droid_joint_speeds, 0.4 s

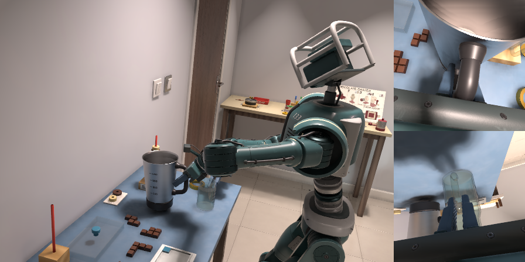R joints 30 32 -51 108 70 -57 -35, 403 10 73, 10 76 -64, -99 12 0, 11. L joints 90 43 -111 121 33 -71 -85, 502 157 134, 68 2 -74, 2 -100 -1, 17. Torso joints 438. Base. Camera 108 1249 745, 28 -90 -33, -94 -33 10

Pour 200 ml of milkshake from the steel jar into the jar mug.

[0.00, 0.00, 0.00, 0.00, 0.00, 0.00, 0.01, 1.00, 0.50, 0.02, 0.39, 0.15, 1.18, -0.32, -0.36, 1.00, -0.002, 0.000, 0.000, 0.000]
